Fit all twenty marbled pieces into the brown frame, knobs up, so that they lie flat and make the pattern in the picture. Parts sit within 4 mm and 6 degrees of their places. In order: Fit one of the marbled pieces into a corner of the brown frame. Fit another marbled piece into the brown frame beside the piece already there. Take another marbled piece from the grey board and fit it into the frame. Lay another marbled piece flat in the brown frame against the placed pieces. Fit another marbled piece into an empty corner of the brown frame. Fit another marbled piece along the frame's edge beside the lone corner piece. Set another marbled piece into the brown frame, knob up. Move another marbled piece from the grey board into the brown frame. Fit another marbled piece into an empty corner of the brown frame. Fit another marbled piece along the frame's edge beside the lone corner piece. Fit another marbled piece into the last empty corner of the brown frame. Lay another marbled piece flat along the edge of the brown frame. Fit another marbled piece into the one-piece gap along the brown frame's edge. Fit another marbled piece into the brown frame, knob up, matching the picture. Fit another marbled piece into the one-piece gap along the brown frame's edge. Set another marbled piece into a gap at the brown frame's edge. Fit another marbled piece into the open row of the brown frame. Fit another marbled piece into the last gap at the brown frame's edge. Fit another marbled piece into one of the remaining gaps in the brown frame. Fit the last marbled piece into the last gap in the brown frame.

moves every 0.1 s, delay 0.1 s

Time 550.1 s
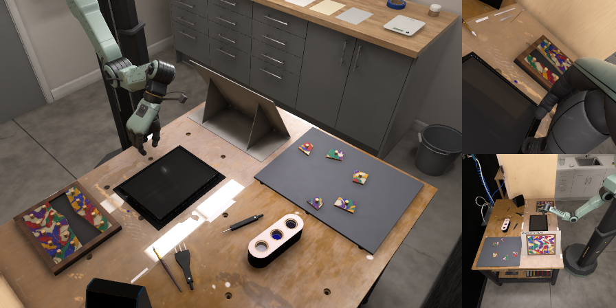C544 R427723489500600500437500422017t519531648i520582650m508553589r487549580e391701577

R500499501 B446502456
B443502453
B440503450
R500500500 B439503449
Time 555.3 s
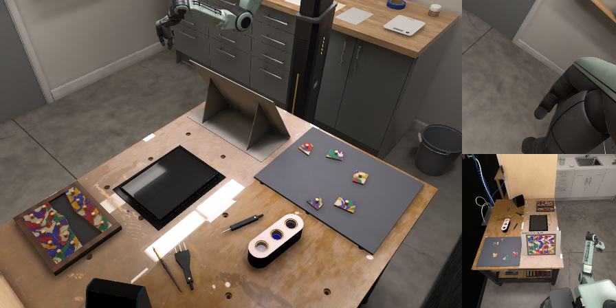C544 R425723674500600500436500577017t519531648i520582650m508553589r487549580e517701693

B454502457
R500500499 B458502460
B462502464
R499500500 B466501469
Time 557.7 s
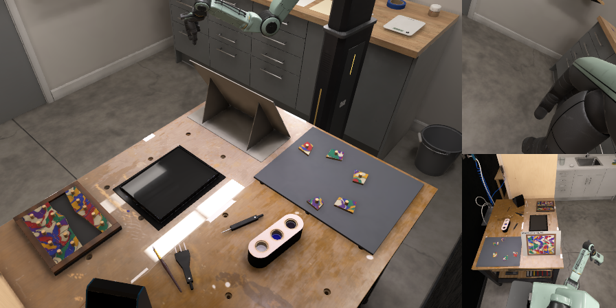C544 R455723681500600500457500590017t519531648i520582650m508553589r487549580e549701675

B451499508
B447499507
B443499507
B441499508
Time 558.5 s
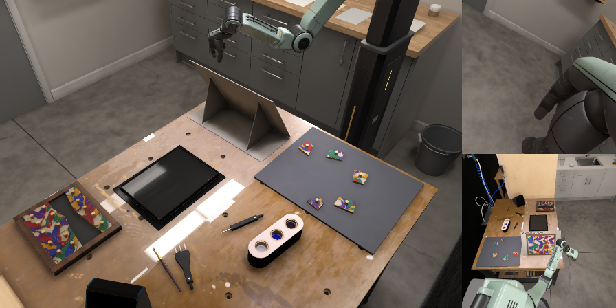C544 R488723636500600500452500588017t519531648i520582650m508553589r487549580e583701634

B449500505
B454500507
B460500506
B468500505
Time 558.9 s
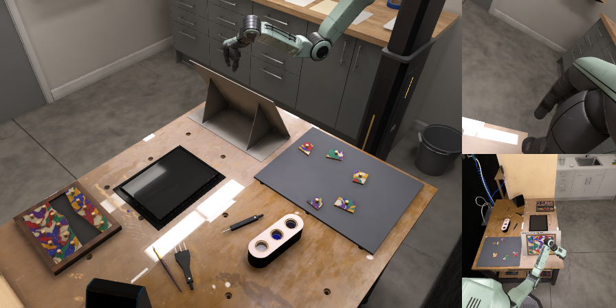C544 R504723617500600500451499587017t519531648i520582650m508553589r487549580e598701618

B476500503
B484500502
B492500501
hold
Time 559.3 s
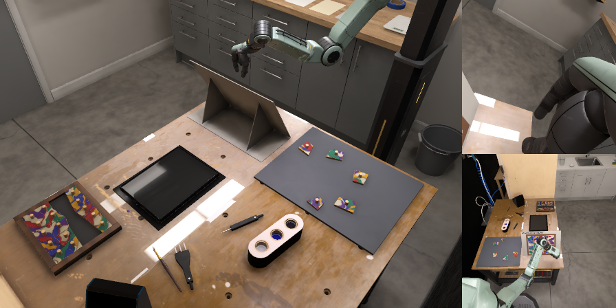C544 R511723608499600500450499587017t519531648i520582650m508553589r487549580e603701612

hold
hold
hold
hold
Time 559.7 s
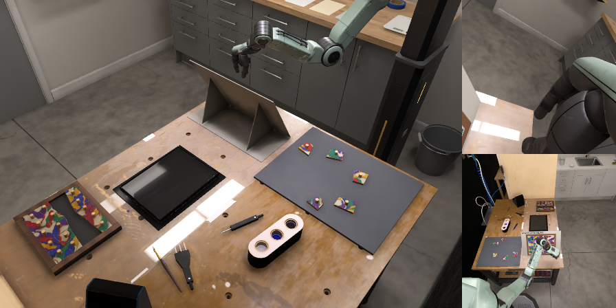C544 R511723608500600500450500586017t519531648i520582650m508553589r487549580e603701612

R507498488500497500500
R513497475500492500500
R522496462500488500500
R529496452500485500500
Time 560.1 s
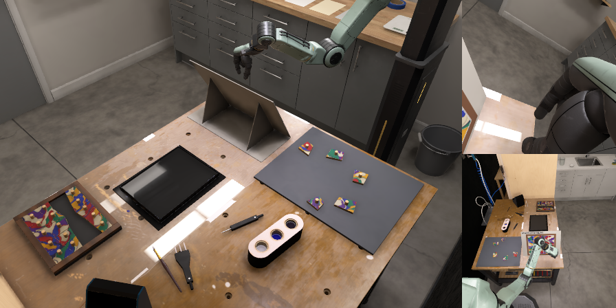C544 R515722601500600500443500582017t519531648i520582650m508553589r487549580e608703609

R532496448500484500500
R533496449500483499500
R534497450500482499500
R535498450499482500500
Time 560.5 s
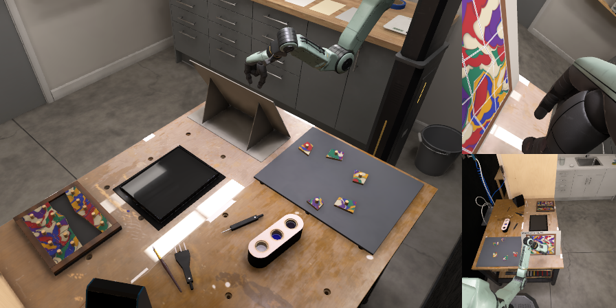C544 R529720578499600501424499565017t519531648i520582650m508553589r487549580e618707603

R536498450499482500500
R537500450500482499500
R536501450500482499500
R535502450499481499500
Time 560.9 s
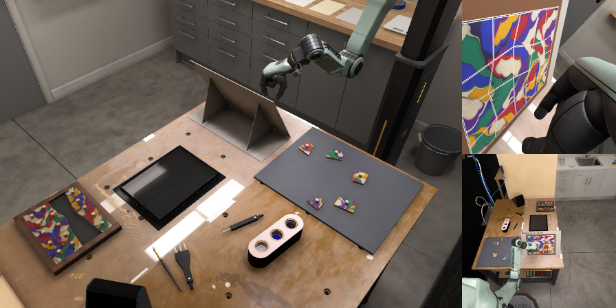C544 R545720556499600501409499541017t519531648i520582650m508553589r487549580e627709598

R535504450499481499500
R534505450499481499500
R532506449499481499500
R530507447499481500500
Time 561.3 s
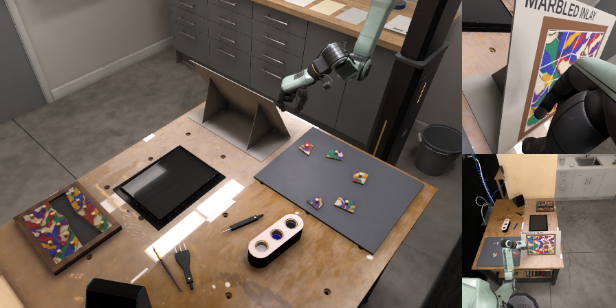C544 R561722533500600501401499513017t519531648i520582650m508553589r487549580e634709593

R528509446499482500500
R526510446499482499500
R525510445499482499500
R523511445499483500500
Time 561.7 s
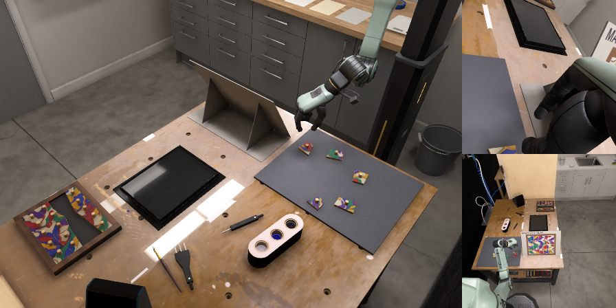C544 R573726509500600501401500485017t519531648i520582650m508553589r487549580e637706585

R522511444499483500500
R521511444499483499500
R521511443499483500500
R521512444498483500500
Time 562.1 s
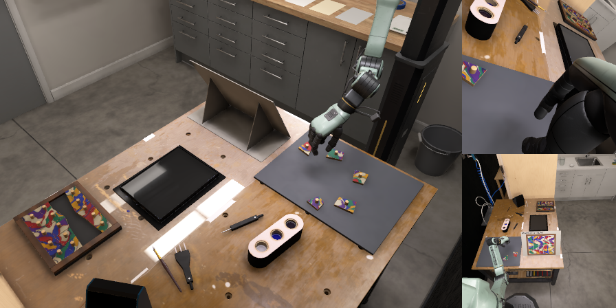C544 R583731484500600502408501460017t519531648i520582650m508553589r487549580e639699574

R521512445498484500500
R520512447498485500500
R519513452498486499500
R518514459498487500500
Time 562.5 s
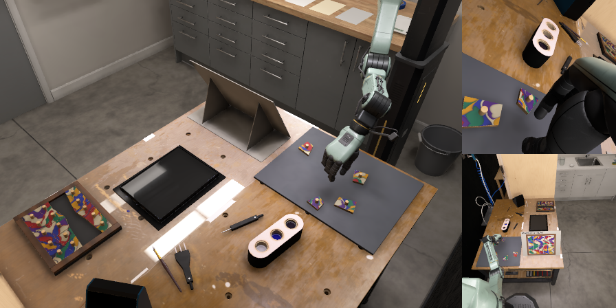C544 R593737460500600502421501439017t519531648i520582650m508553589r487549580e639688561

R512515472498491500500
R506516486498495500500
R502511495
R500504499
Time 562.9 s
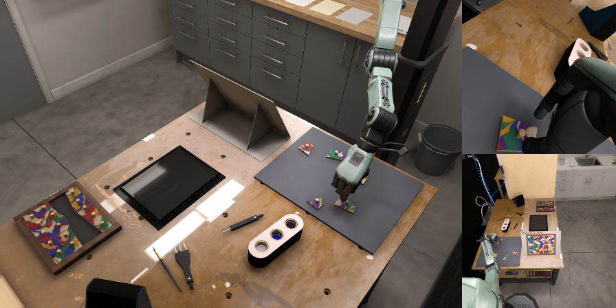C544 R598744449500600501429501430017t519531648i520582650m508553589r487549580e639682556

hold
hold
hold
hold
